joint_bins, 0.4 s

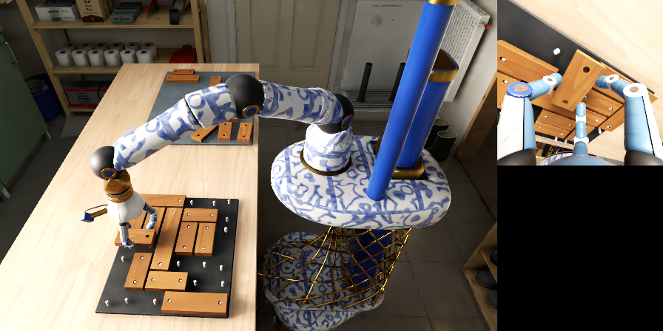R joints -37 56 -19 61 17 67 109, 595 275 54, -1 -1 -100, -1 -100 1, 56, tips 0 -40 147, 29 18 146, -29 18 146. Torso joints 566. Base. Camera 271 837 822, 3 -73 -68, -100 -2 -1

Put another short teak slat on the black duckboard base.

127 130 128 125 128 129 130 74 128 128 128 128 128 128 128 128 128 128 128 128 128
